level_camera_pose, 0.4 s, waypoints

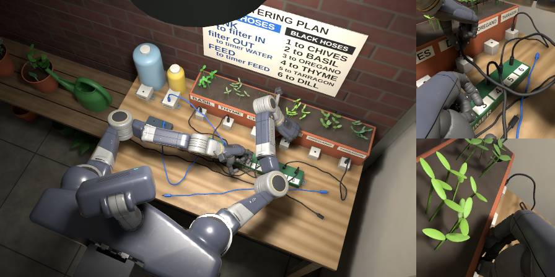R 306 1429 681, 3 100 3, 92 -2 -38, 0, tips 15 39 125, 24 53 125, 6 50 125, -10 42 60, -22 40 55. L 115 1409 527, 36 82 -45, -79 0 -62, 26, tips 16 -19 106, 16 -75 108, 6 -44 74, -10 -40 66, -22 -39 59. Base. Camera 2372, -1 91 42, 100 2 0
R576857420503600503592498462000t500500500i500500500m500500500r500500500l500500500 L529852382536582455421500438026t500500500i500500500m500500500r500500500l500500500 B500500500

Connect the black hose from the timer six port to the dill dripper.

R577858421503600503593498462000t500505499i499498499m500499499l501500499 L529852382535582454421499439025t500501500m500500501r500500499
